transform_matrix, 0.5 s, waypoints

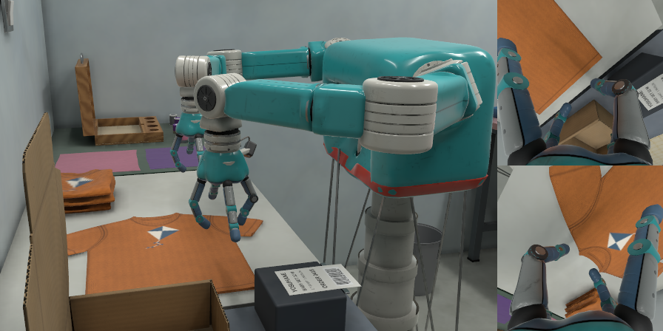R 471 -31 130, 0 1 -100, 100 7 0, 45, tips 0 -30 123, 95 0 110, 0 29 123, -95 0 110. L 457 304 131, 0 0 -100, -100 -7 0, 44, tips 0 29 123, 96 0 108, 0 -29 123, -93 0 112. Base. Camera 574 1163 484, -18 -94 -28, -98 18 0
right matrix: -0.073 0.997 -0.001 0.471 0.997 0.073 0.006 -0.031 0.006 -0.001 -1.000 0.130; gripper: 0.045; thumb: 0.000 -0.030 0.123; index: 0.095 0.000 0.110; middle: 0.000 0.029 0.123; ring: -0.095 0.000 0.110
left matrix: 0.068 -0.998 0.005 0.457 -0.998 -0.068 0.001 0.304 -0.001 -0.005 -1.000 0.131; gripper: 0.044; thumb: 0.000 0.029 0.123; index: 0.096 0.000 0.108; middle: 0.000 -0.029 0.123; ring: -0.093 0.000 0.112
base: 0.000 0.000 0.000

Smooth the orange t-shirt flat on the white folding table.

right matrix: -0.072 0.997 -0.002 0.478 0.997 0.072 0.013 -0.036 0.013 -0.001 -1.000 0.015; index: 0.097 0.000 0.108; ring: -0.097 0.000 0.108
left matrix: 0.068 -0.998 0.004 0.455 -0.998 -0.068 0.001 0.308 -0.001 -0.004 -1.000 0.015; gripper: 0.045; thumb: 0.000 0.029 0.124; index: 0.096 0.000 0.109; ring: -0.096 0.000 0.108
